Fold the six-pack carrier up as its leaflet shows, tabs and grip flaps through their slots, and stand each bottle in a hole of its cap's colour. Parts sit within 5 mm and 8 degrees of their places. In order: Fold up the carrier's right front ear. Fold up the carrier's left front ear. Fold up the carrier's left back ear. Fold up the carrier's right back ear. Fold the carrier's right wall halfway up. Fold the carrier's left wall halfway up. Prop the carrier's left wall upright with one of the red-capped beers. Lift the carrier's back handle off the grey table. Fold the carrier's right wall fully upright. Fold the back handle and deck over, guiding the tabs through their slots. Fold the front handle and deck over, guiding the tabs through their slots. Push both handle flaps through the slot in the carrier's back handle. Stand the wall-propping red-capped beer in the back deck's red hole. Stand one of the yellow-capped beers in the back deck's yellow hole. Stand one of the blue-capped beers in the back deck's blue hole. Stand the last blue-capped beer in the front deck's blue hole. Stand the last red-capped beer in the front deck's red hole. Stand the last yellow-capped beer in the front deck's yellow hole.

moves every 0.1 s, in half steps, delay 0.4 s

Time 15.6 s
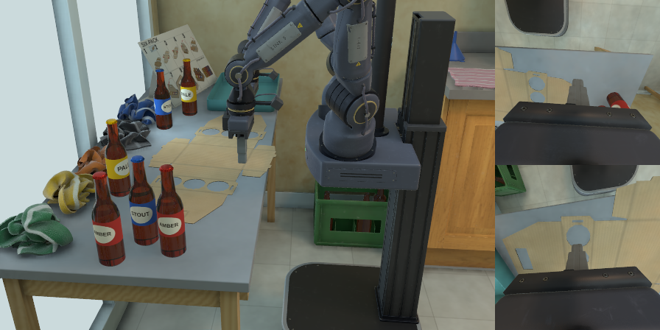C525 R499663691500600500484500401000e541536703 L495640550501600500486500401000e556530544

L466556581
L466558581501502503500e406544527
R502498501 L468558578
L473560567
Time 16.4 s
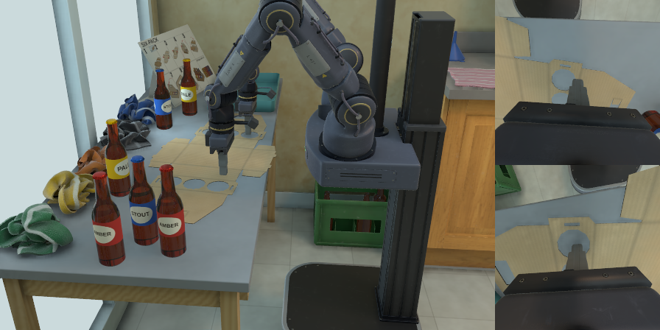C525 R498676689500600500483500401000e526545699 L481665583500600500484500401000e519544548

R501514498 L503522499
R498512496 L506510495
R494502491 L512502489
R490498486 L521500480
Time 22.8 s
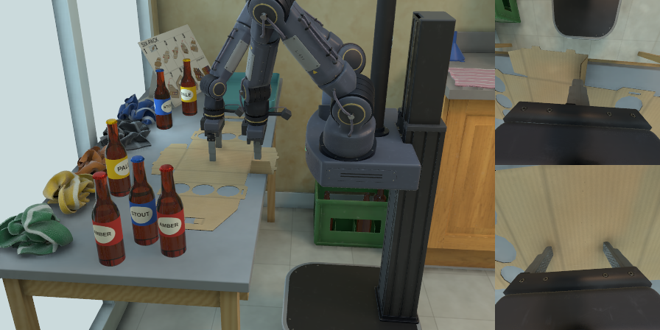C525 R471678649500600500487500401099e511557674 L505666614502599517486517402000e514543563

L401506495492500502500e459538503
L398508500492500502500e456542514
L401508502493500503500e457542519
L400508504493500503500e457544524
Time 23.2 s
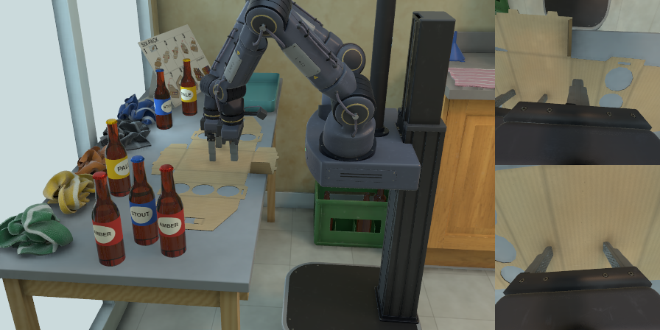C525 R471678649500600500487500401099e511557674 L486664607502599512486512402000e513547555

L398508503493500503500e456548528
L398510503492500502500e458554532
L400510504493500503500e459558535
L404510504493500503500e462558537
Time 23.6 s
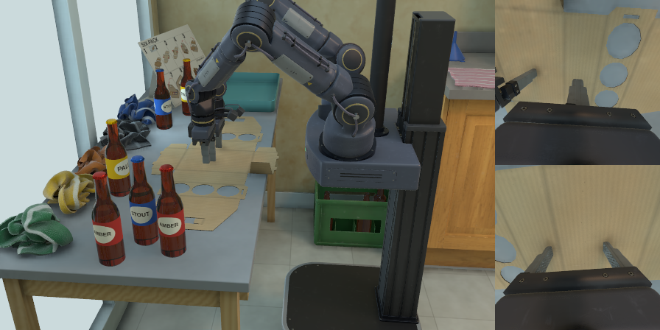C525 R471678649500600500487500401099e511557674 L467666607502600507486508401000e504556557

L410518503e462564537
L423530502e466568535
L450538502e476558525
L477538501e484540516
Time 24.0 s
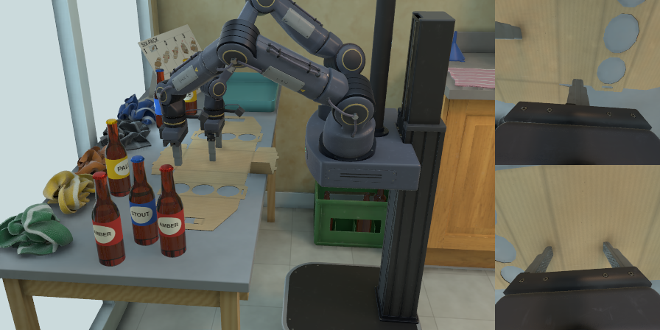C525 R471678649500600500487500401099e511557674 L443668608501600502486502401000e495567563

L492528502e490526508
L497518501e495514504
L500510500499500502500e497510501
L503506499e499506502
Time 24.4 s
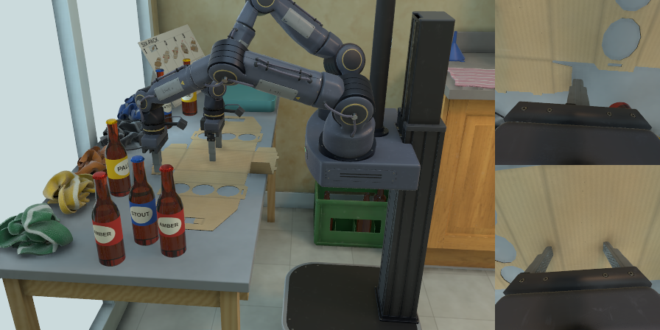C525 R471678649500600500487500401099e511557674 L429675608501600501486501401000e488580570

hold
hold
hold
L505502506500498500500
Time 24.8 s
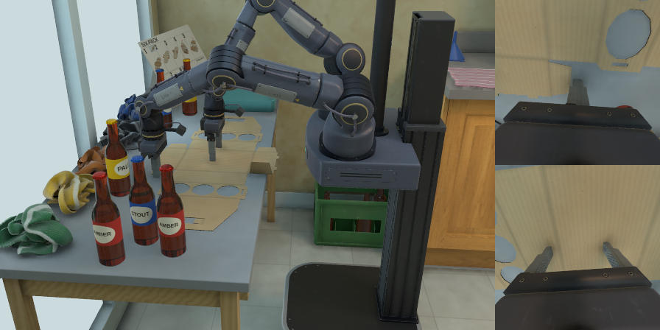C525 R471678649500600500487500401099e511556674 L429678608500600500486500401000e487583571

L505500511
L506500516
L504500512
L505496511
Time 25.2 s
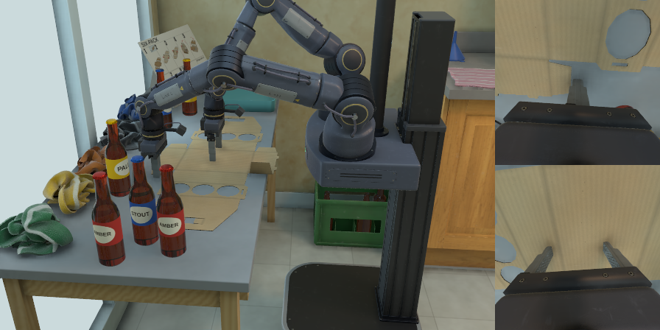C525 R471678649500600500487500401099e511557674 L429678608500600500486500401000e487583571

L505492511
L504482512
L506472516503500499500
L506466523506500499500
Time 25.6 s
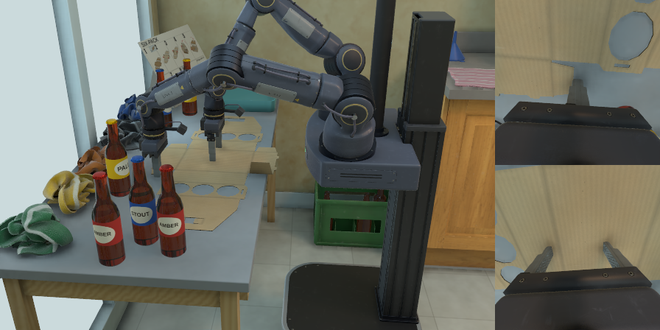C525 R471678649500600500487500401099e511557674 L429678609500600499487499401000e487583572

L508468530510500500500
L508474537514500497500
L510486541517500497500
L509502543517500497500
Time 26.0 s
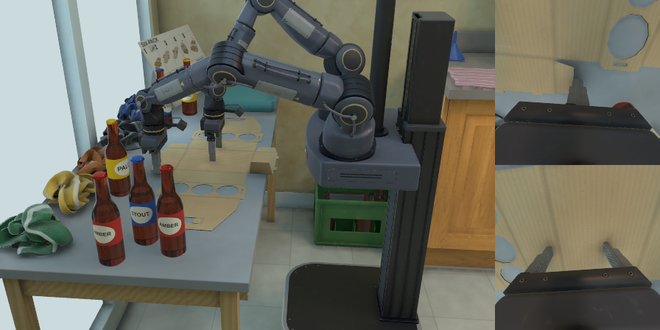C525 R471678649500600500487500401099e511557674 L429674610500600499487499401000e488581572

L508510542516500499500
L507512546513500499500
L507512546510500500500
L506522541
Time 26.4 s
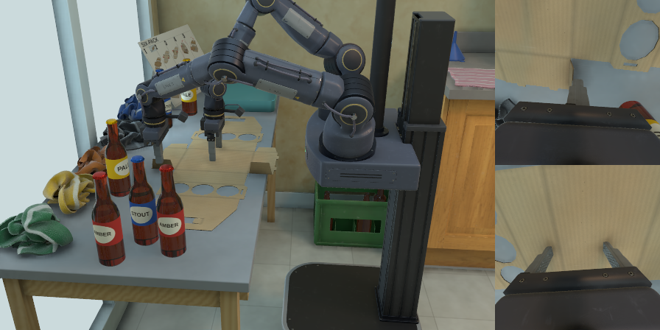C525 R471678649500600500487500401099e511557674 L430670618501600509487509401000e488579572

R504508498 L505530525
R504498498 L505524511
R502486501500500500460
R492470519500500500460
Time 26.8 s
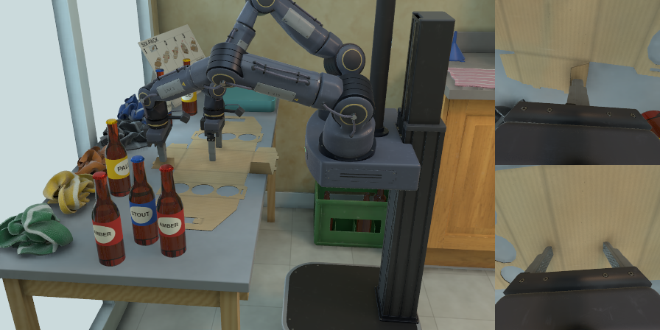C525 R471678649500600500487500401099e511557674 L431673627502599517487517402000e487582573

R479462537500500500460 L501494498
R461462553 L500460490
R443468561500500500460 L504426483500500500540e512462476
R433482558500500500460 L531434487497500501540
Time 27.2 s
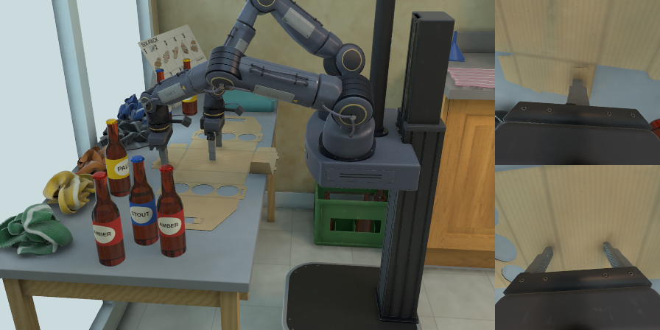C525 R471676649500600500487500401099e512556674 L432677629502599517488517402000e486585575

R425494555500500500460 L562464494492500502540
R421502555500500500460 L589488501487502501540
R422502553501500503460 L599498501484500501540
R432512545 L589524498484500501540
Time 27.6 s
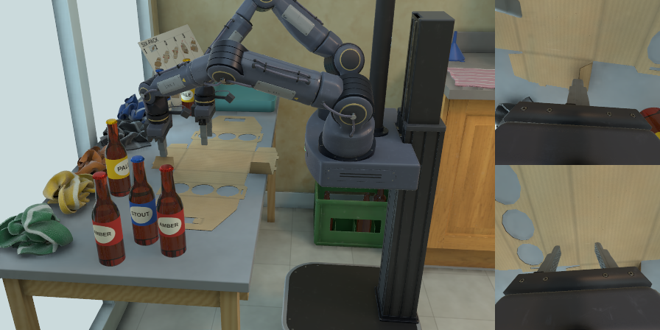C525 R461669660500600500487500401060e513555682 L432667627502599517488517402000e488580573

R442524538 L573546497487500501540
R461536524500500500500 L543556498488500499540
R480538511 L520552499490500500535
R495528504 L507544500
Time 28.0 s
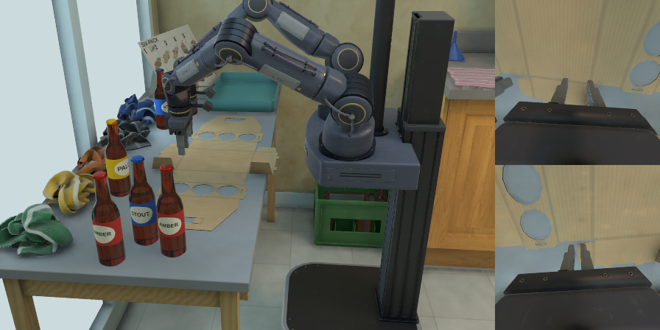C525 R445670672500600500487500401004e507563688 L450665627500600508487508401043e494567571

R500514500 L503532499e488526504
R503508499 L501516498
R501508498
R500504500
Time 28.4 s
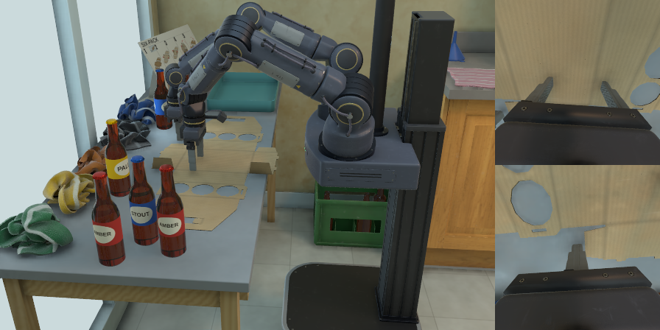C525 R438676676501600500487500401000e502574689 L458676626500600500487500401094e494567577

hold
hold
R501502496
R500500490
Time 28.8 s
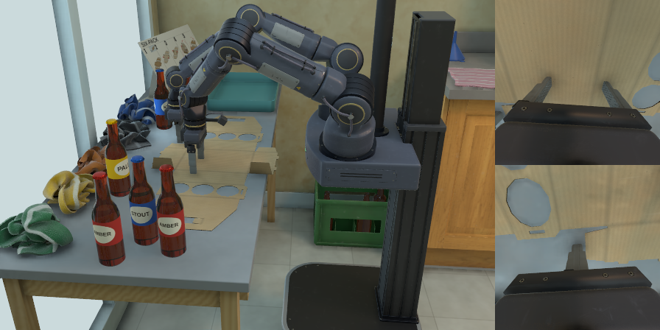C525 R438679676500600500487500401000e501575689 L458678626500600500487500401100e493569578

R500500486
R500500486
R500498493500502500500
R501494496
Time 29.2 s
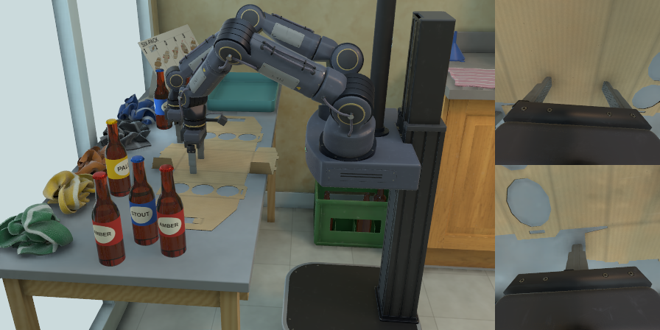C525 R438679676500600500487500401000e501576688 L458678626500600500487500401100e493569578

R500482493
R500470490
R498464482494500501500
R498466474492500502500
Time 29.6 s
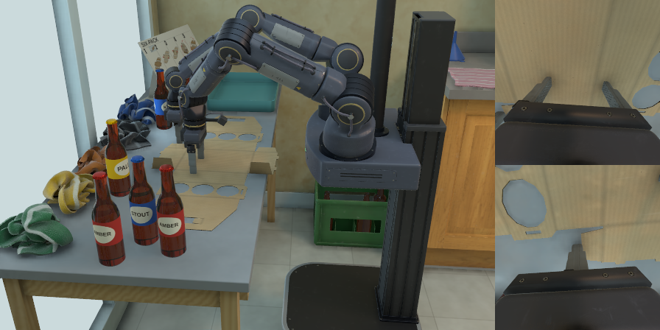C525 R438679674500600500486500401000e501576687 L458678626500600500487500401100e493569577

R497472466488500504500
R496482461486500503500
R495498455484498501500
R495510455484500501500e492520512
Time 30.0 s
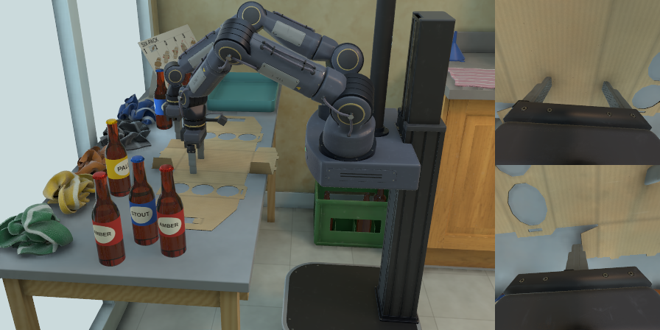C525 R438673673500600499486499401000e502573687 L458678626500600500487500401100e493569577

R495514455486500503500e491520506
R495512458489500502500
R496522461
R497530473
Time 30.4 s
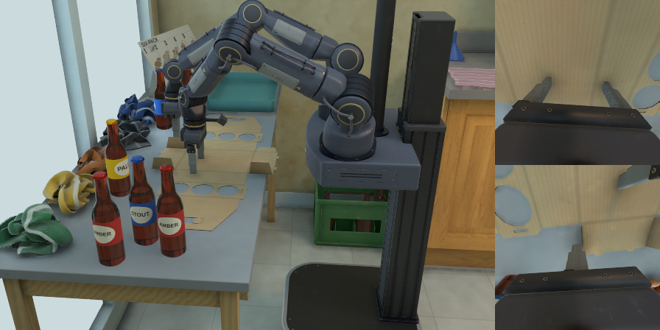C525 R436671665499599489487489401000e503572688 L458678626500600500487500401100e493569577

R499522487
hold
hold
R502494501
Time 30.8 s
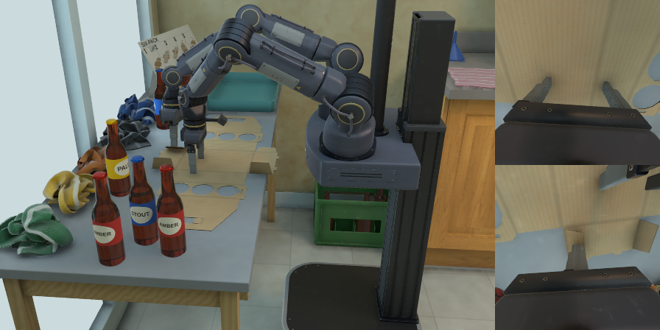C525 R435675656498599483487483402000e501576687 L458678626500600500487500401100e493569578

R503460509
R508426520
R527434531502500501500
R550468537503500499500
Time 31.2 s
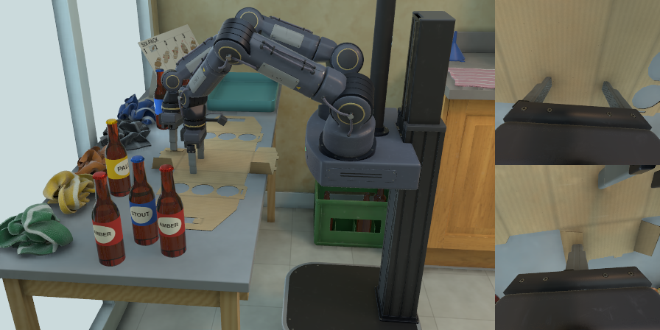C525 R435677655498599483486483402000e500578686 L458678626500600500487500401100e493569578

R572486543506500499500
R586490540507500497500
R597496528508500498500
R601502516508500498500
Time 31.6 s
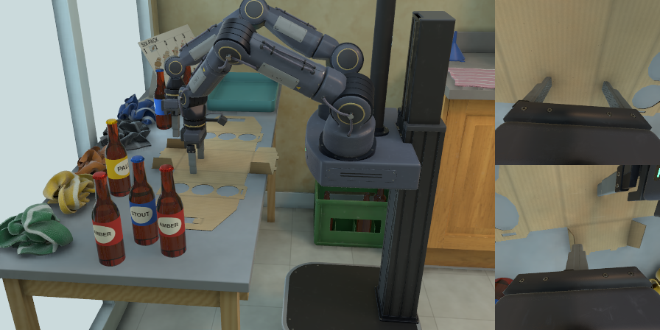C525 R439666660497599484487484402000e504570689 L458678626500600500487500401100e493569578

R603506503507500497500
R602508497507500497500
R603508496507500497500
R603508496507500500500
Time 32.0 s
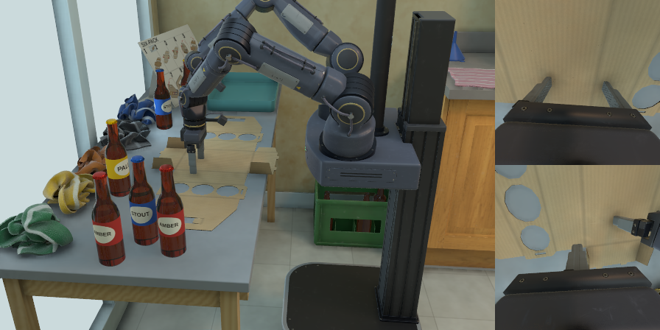C525 R457665667498599489486489402000e513557694 L458678626500600500487500401100e493569578

R602508497507500500500
R602508497507500497500
R602510497507500497500e528476478
R600512496507500497500
